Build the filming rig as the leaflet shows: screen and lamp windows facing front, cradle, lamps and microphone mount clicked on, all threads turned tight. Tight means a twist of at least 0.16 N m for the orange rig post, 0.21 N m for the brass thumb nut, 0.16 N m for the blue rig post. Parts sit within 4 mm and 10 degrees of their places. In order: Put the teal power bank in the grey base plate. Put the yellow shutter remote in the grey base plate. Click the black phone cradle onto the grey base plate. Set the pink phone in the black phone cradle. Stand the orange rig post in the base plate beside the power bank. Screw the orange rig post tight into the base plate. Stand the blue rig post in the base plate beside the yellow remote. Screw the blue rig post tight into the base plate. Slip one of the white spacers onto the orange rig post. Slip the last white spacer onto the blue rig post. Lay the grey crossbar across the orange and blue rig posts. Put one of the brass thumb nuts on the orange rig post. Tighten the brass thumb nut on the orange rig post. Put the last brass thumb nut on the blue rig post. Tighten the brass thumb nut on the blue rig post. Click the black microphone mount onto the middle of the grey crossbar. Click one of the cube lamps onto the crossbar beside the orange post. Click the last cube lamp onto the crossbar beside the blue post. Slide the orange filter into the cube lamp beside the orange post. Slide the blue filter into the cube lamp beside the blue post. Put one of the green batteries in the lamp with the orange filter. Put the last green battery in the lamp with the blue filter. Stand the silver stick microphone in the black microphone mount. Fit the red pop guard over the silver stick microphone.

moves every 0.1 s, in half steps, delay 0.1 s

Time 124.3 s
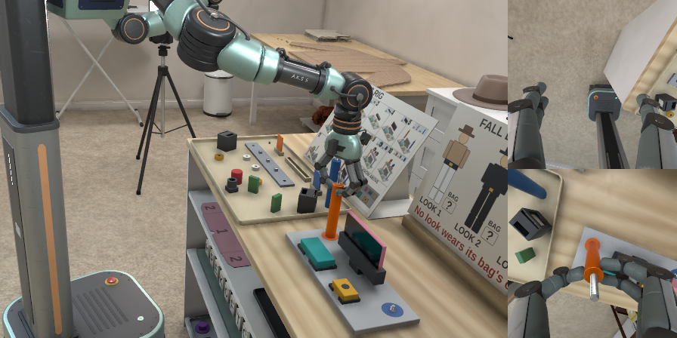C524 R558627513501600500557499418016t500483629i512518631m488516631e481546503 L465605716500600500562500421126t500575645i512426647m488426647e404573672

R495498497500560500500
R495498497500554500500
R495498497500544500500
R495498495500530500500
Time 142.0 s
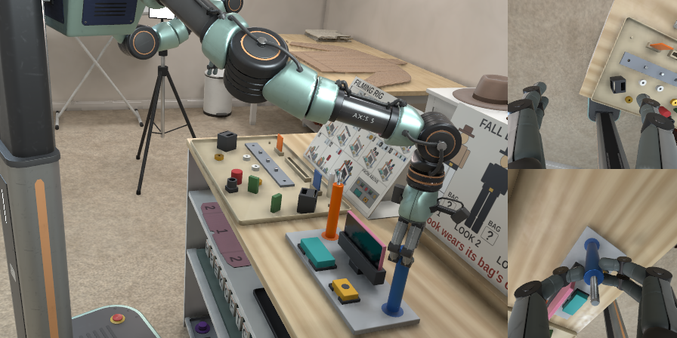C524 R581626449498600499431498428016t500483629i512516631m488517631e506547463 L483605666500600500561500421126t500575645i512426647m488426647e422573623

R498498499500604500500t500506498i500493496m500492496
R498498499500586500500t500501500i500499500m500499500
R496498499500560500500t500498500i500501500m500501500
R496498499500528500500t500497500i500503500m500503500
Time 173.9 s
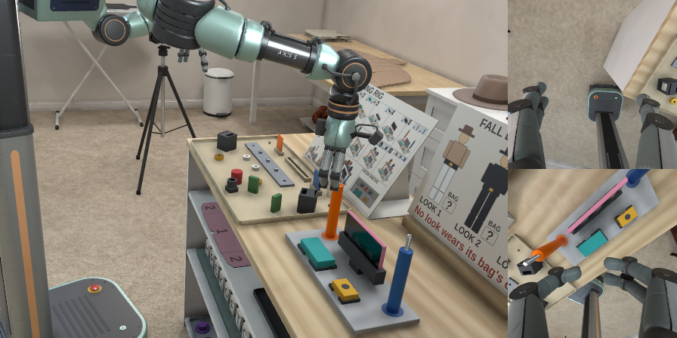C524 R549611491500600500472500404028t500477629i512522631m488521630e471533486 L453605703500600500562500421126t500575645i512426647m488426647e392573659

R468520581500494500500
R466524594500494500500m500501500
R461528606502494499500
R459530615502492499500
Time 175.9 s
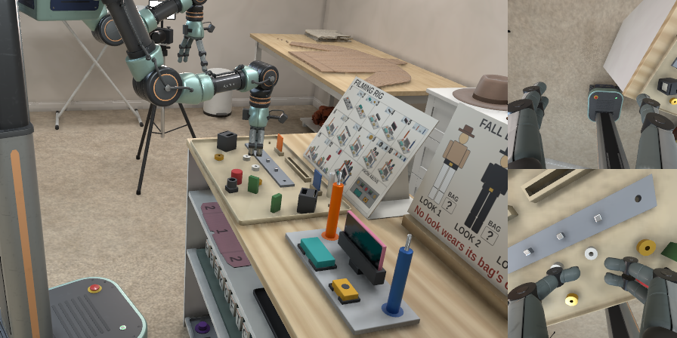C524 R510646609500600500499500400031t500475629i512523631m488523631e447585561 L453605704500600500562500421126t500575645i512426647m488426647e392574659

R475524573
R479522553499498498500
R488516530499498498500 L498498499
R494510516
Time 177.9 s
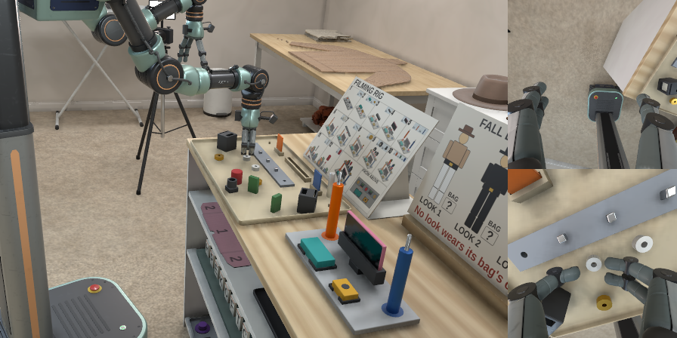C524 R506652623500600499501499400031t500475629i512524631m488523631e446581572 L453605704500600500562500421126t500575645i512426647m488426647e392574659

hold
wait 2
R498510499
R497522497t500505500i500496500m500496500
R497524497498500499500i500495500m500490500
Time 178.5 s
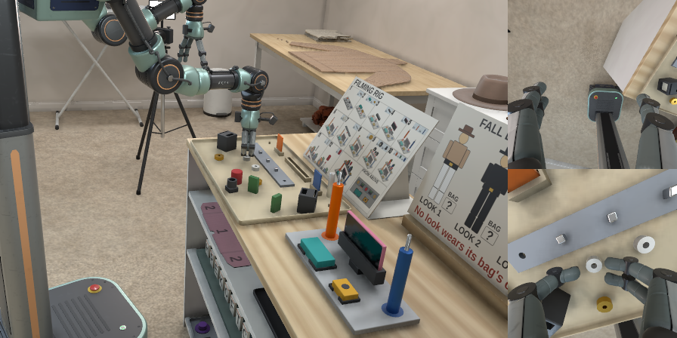C524 R506655623500600499501499400029t500476629i512523631m488523630e446581572 L453605704500600500562500421126t500575645i512426647m488426647e392574659

R498522499t500505500i500495500m500495500
R498512499500500500500t500503500i500495500m500495500
Rt500502500i500495500m500496500
R498498499t500502500i500495500
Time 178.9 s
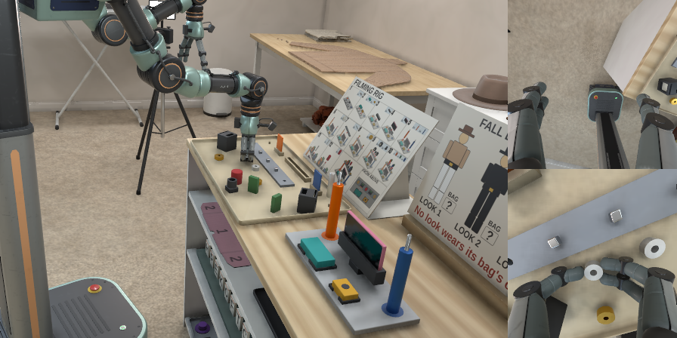C524 R506658623500600498501498400018t500481630i512517631m488516631e447581573 L453605704500600500562500421126t500575645i512426647m488426647e392574659

Rt500499499i500499499m500500499
Rt500501498i500498498m500499498
Rt500504497i500497498m500497498
R499496498t500506497i500496498m500496498
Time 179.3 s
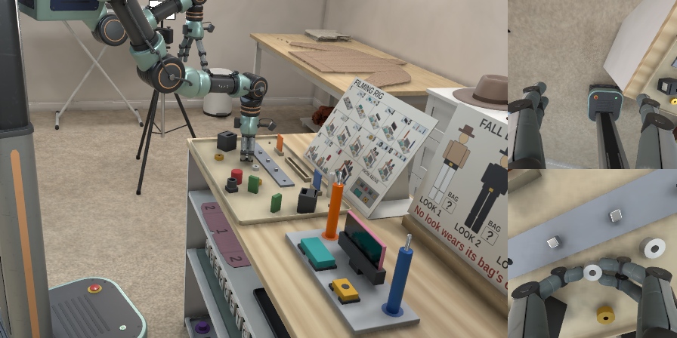C524 R506658623500600498501498400016t500482628i512515630m488514630e447581573 L453605704500600500562500421126t500575645i512426647m488426647e392574659

R501488496502500499500t500506498i500495498m500495499
R503478487502498499500
R510470470502496499500
R521464455502494501500i500494498m500495498
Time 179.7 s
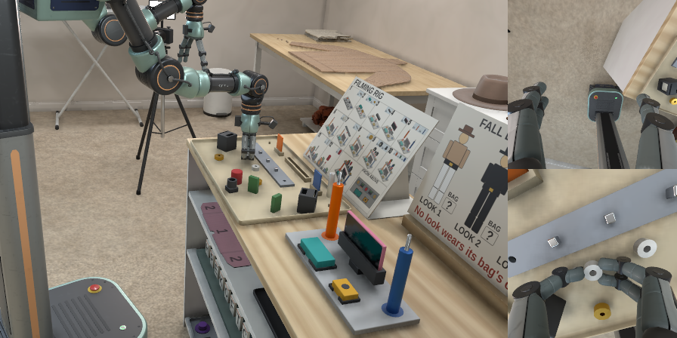C524 R507654620501600499503499400015t500482628i512515630m488514630e446582570 L453605704500600500562500421126t500575645i512426647m488426647e392574659

R529460434502492501500
R538458419500490500500
R544454403500488500500
R548452395500486500500
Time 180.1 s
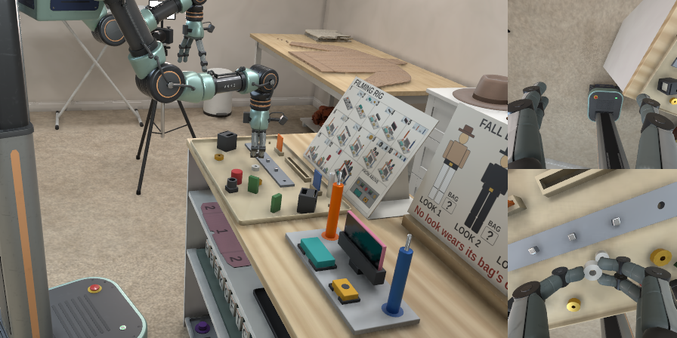C524 R516645603500600500510500401015t500482629i512515631m488514630e450584556 L453605704500600500562500421126t500575645i512426647m488426647e392574659

R547452394500486500500
R549450391500486500500
R547452394501486502500
R549452393500486500500
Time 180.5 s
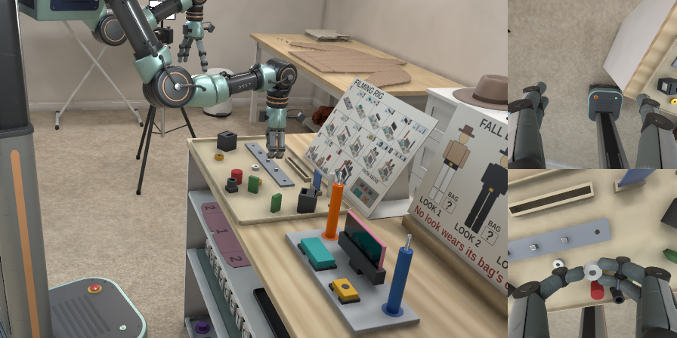C524 R526635580500600500521500402015t500482629i512515631m488514630e459580536 L453605703500600500562500421126t500575645i512426647m488426647e392574659

R548452395500486500500
R549450393500486500500
R550450395500486500500
R548452395498488501500
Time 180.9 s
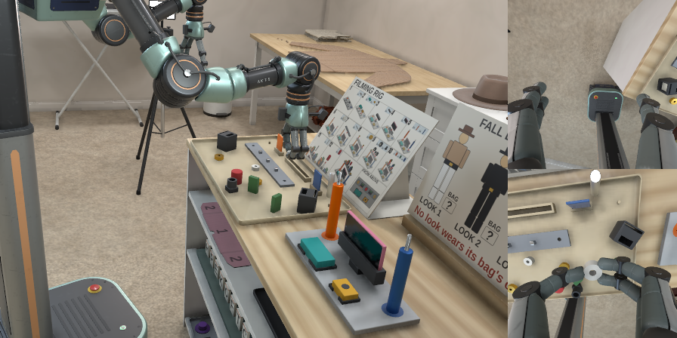C524 R538625557500600501531501405015t500482629i512515631m488514630e468570518 L453605703500600500562500421126t500575645i512426647m488426647e392574659

R545452394498488501500
R547452394500486500500
R547452394500486500500
R545454400499486498500
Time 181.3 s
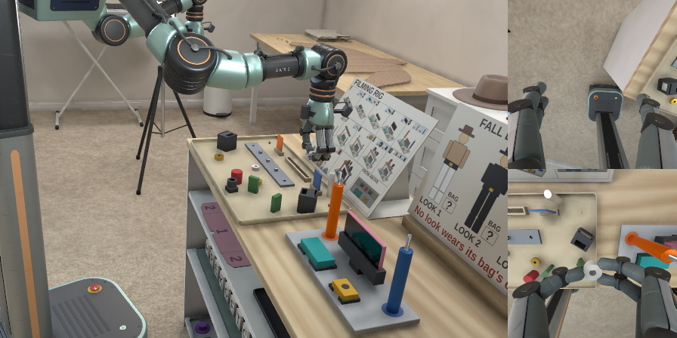C524 R550615531499600500541500409015t500482629i512515631m488514630e474556506 L453605703500600500562500421126t500575645i512426647m488426647e392574659

R542462405499488498500
R535474416498490499500
R528488436498492499500
R517496458498494499500
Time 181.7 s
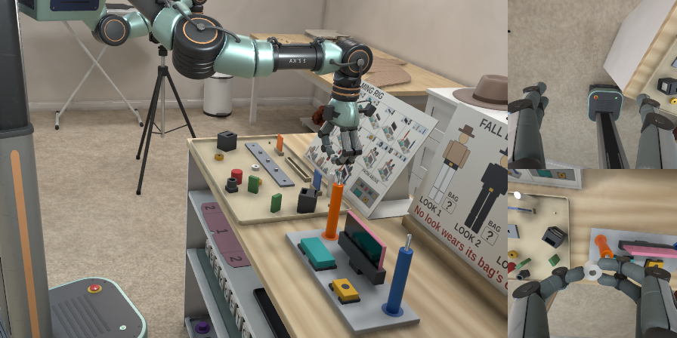C524 R557610516500600500547500412015t500482629i512515631m488514630e478549504 L453605703500600500562500421126t500575645i512426647m488426647e392574659

R508506477498496499500
R501512489
R497510497
hold
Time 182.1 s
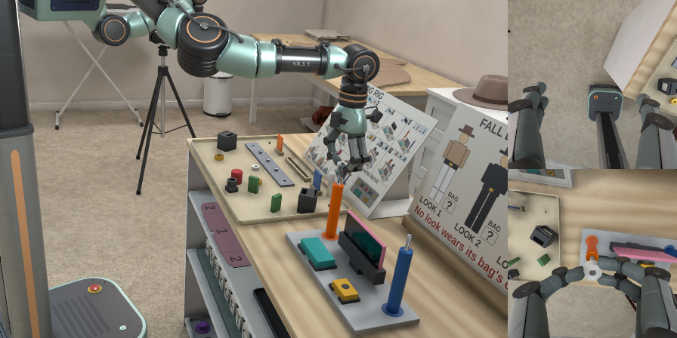C524 R559613513500600499549499413015t500482629i512515631m488514630e479549505 L453605703500600500562500421126t500575645i512426647m488426647e392574659

hold
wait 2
R494496502
R494494502
hold
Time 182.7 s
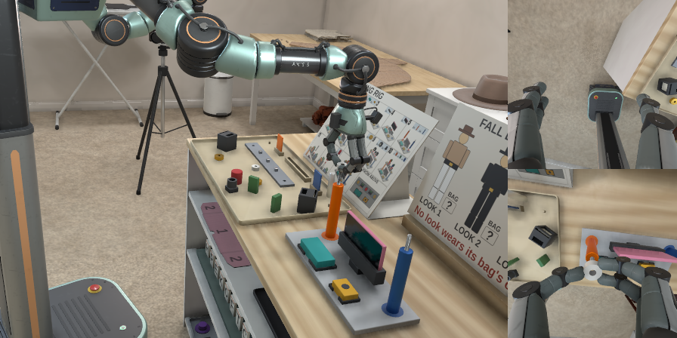C524 R558612513501600499549499413015t500482629i512515631m488514630e479549505 L453605703500600500562500421126t500575645i512426647m488426647e392574659

hold
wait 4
R496498501498500499500
R494500500493500498500
R493502498491500498500
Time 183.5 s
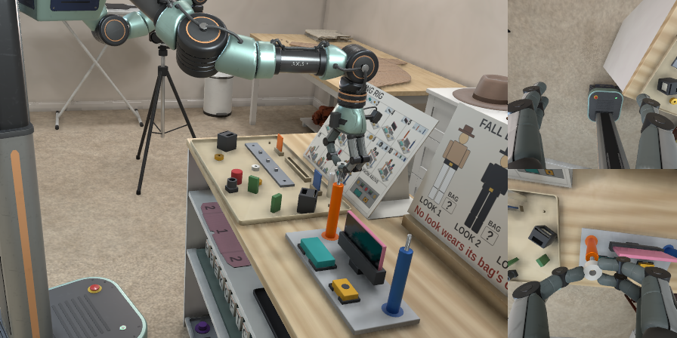C524 R558613513501600496549496413015t500482629i512515631m488514630e478549504 L453605703500600500562500421126t500575645i512426647m488426647e392574659

R496500499
R496502501
R496506501
R496508499
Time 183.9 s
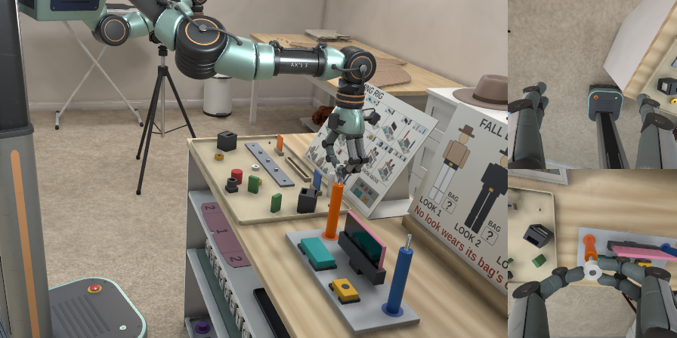C524 R558614513501600494549494413015t500482629i512515631m488514630e478550505 L453605703500600500562500421126t500575645i512426647m488426647e392574659

R496506501
R496506501
R496508501
R496508499
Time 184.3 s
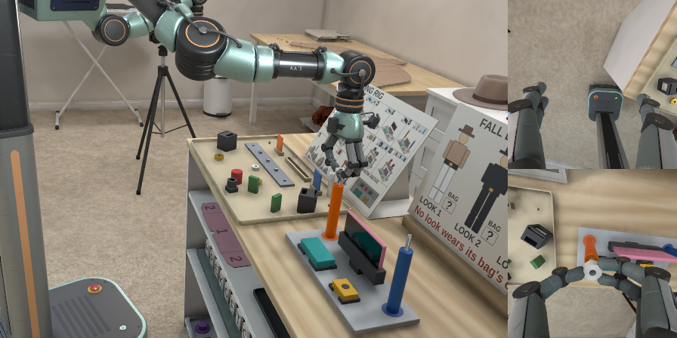C524 R558617513501600494549494413015t500482629i512515631m488514630e478551506 L453605703500600500562500421126t500575645i512426647m488426647e392574659

R496508499
R496508501t500505499i500494497m500495497
R496508501
R498506501
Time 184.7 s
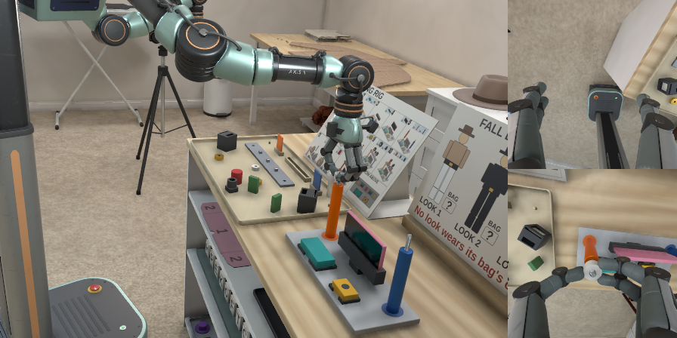C524 R558619513501600494549494413015t500482629i512515631m488513630e478552507 L453605703500600500562500421126t500575645i512426647m488426647e392574659

R496508501
R496508501
R496508499
R496506499
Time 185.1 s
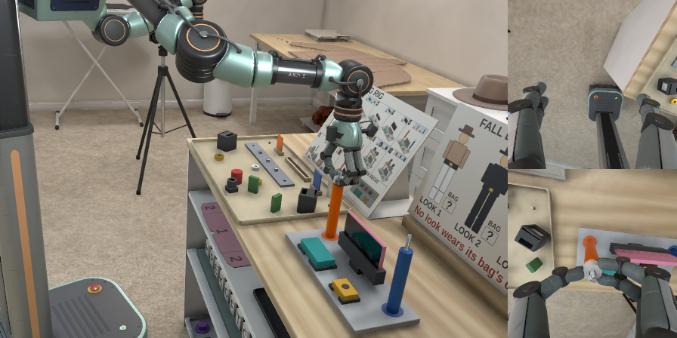C524 R558621513501600494549494413015t500482630i512515631m488513630e478553508 L453605703500600500562500421126t500575645i512426647m488426647e392574659

R496508501
R496506501
hold
hold
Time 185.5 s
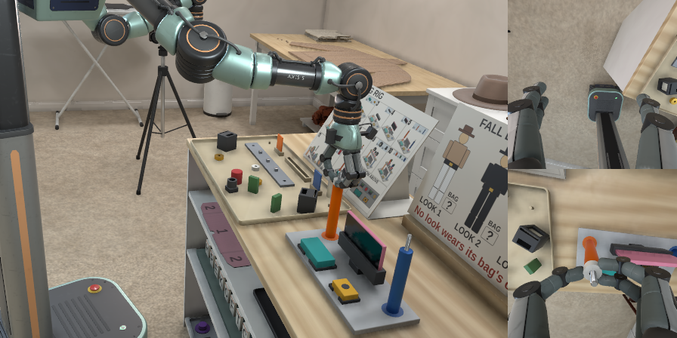C524 R558622513502600494549494413015t500482629i512515630m488513630e478553509 L453605703500600500562500421126t500575645i512426647m488426647e392574659

hold
R496500501t500503499i500497499m500498499
R496498501t500500501i500500501m500500501
Rt500498500i500501500m500502500
R496498499t500497500i500503500m500503500
Rt500496500i500504500m500504500
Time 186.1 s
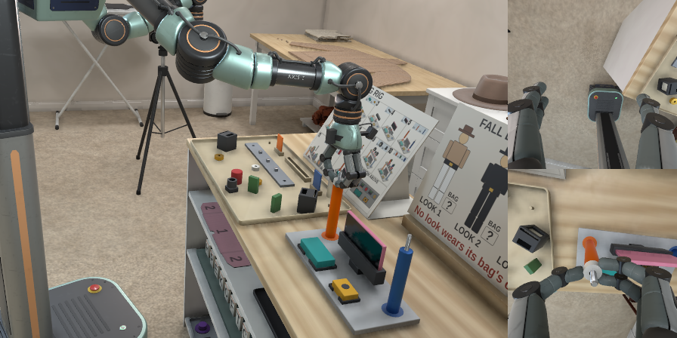C524 R558622513501600494549494413018t500480630i512516631m488515630e478553509 L453605703500600500562500421126t500575645i512426647m488426647e392574659

Rt500496500i500504500m500504500
Rt500498500i500504500m500505500
hold
R496494501
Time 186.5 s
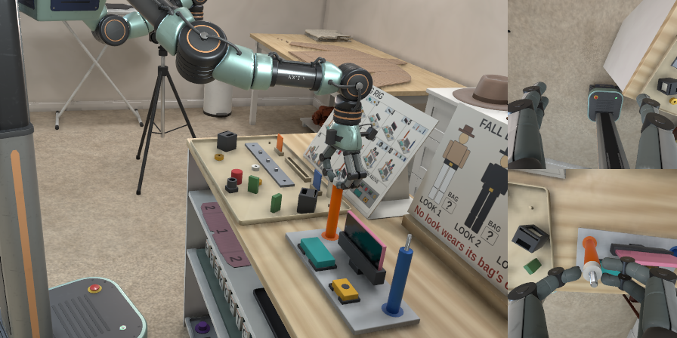C524 R558622513501600494549494413027t500477629i512521631m488520630e478553508 L453605703500600500562500421126t500575645i512426647m488426647e392574659

R496484501
R496470501502500501500
R495450504
R492436510504500501500
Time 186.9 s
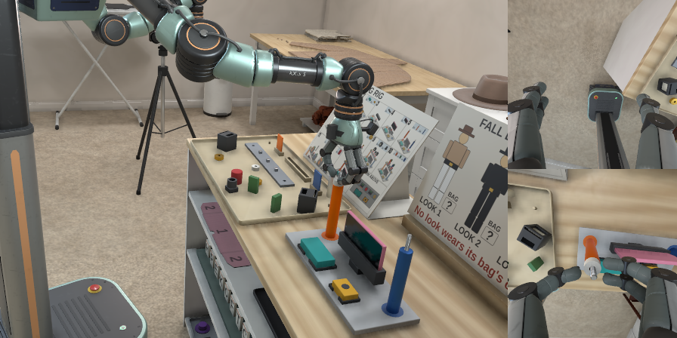C524 R558615513501600495549496413027t500477629i512521631m488521630e478551506 L453605703500600500562500421126t500575645i512426647m488426647e392574659

R483438528504502501500
R472448549506502500500m500501501
R463472568504502501500
R456492583504504501500
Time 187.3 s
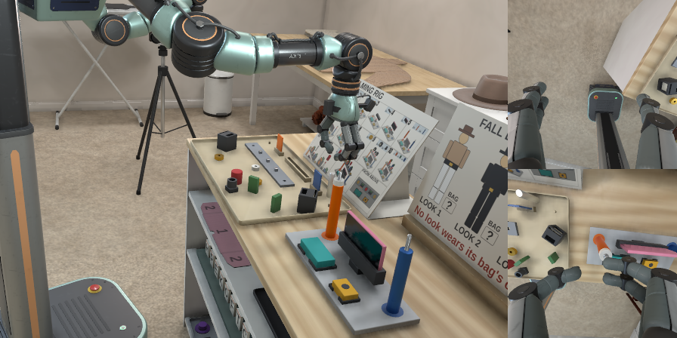C524 R553607523501600498548498412027t500477629i512521631m488521631e476549501 L453605703500600500562500421126t500575645i512426647m488426647e392574659

R451522592502506501500
R451542594501506502500i500501500m500501500
R450552597501504502500
R451550594502504499500
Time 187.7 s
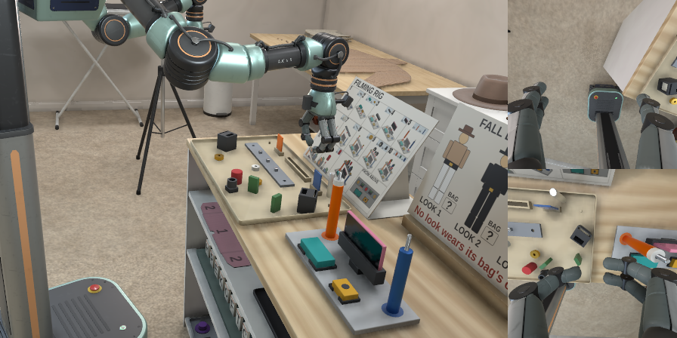C524 R543615543499600499544500410028t500477629i512522631m488522631e472560507 L453605703500600500562500421126t500575645i512426647m488426647e392574659

R449552595502504499500
R448554597500506500500t500499500
R450552597
R450552597500504500500
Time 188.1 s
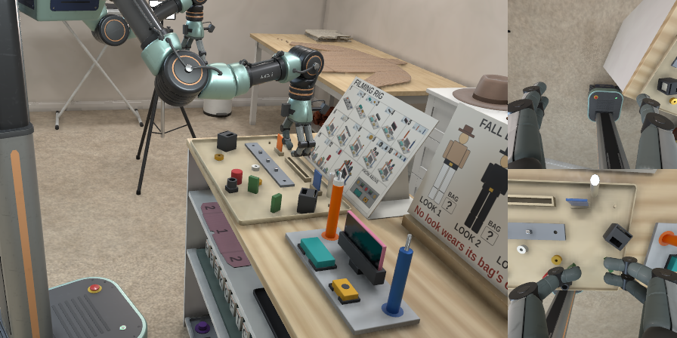C524 R532628566499600500541500409029t500476629i512522631m488522631e465573522 L453605703500600500562500421126t500575645i512426647m488426647e392574659

R450552597500506500500
R451552594i500501500m500501500
R451552594502504499500
R451552592501504498500
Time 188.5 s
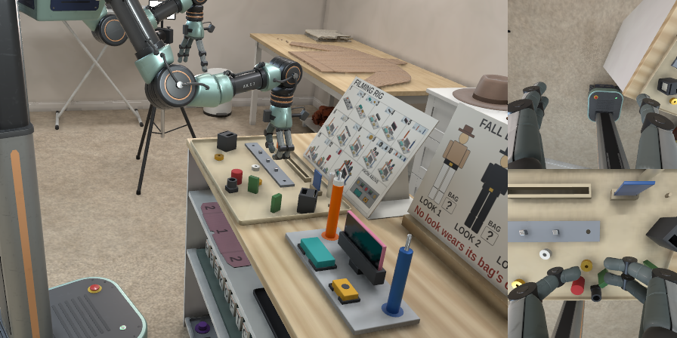C524 R523638584499600500538500407030t500476629i512523631m488523631e457582540 L453605704500600500562500421126t500575645i512426647m488426647e392574659

R452550590499504498500
R461542577500504500500
R469536560500504500500
R476530542
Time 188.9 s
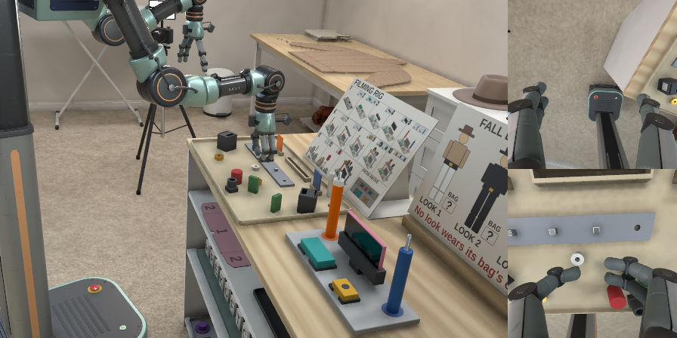C524 R514649602499600499535500406030t500476629i512523631m488523631e450584555 L453605704500600500562500421126t500575645i512426647m488426647e392574659

R486522523498502499500
R491514513
hold
hold
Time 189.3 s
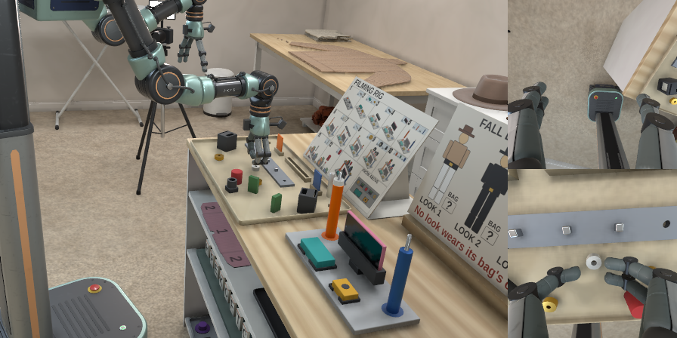C524 R513652605500600498534498406030t500476629i512523631m488523631e449584559 L453605704500600500562500421126t500575645i512426647m488426647e392574659

hold
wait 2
R499500496
hold
hold
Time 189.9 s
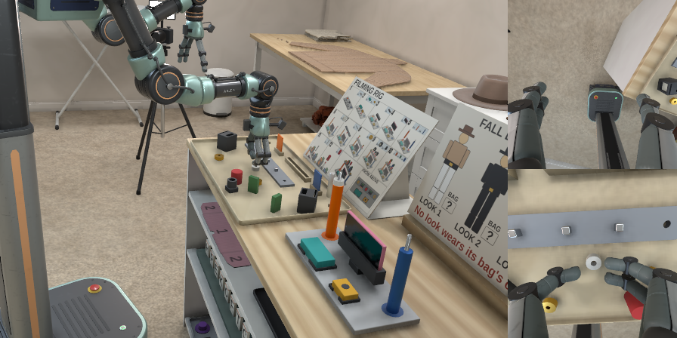C524 R513652605500600498534498406030t500476629i512523631m488523631e449584559 L453605704500600500562500421126t500575645i512426647m488426647e392574659

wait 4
R500510500
R500522500499500498500t500504500i500496500m500495500
R500526500t500505500i500495500
R498524501i500495500m500494500
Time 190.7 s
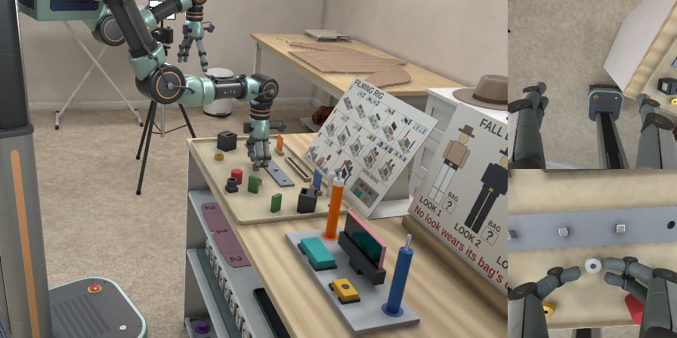C524 R513656605500600498534498406027t500478629i512522631m488521631e449584559 L453605704500600500562500421126t500575645i512426647m488426647e392574659

R498512501t500503500i500495500m500494500
Rt500502500i500495500m500494500
R499498498t500502500i500495500
Rt500501500
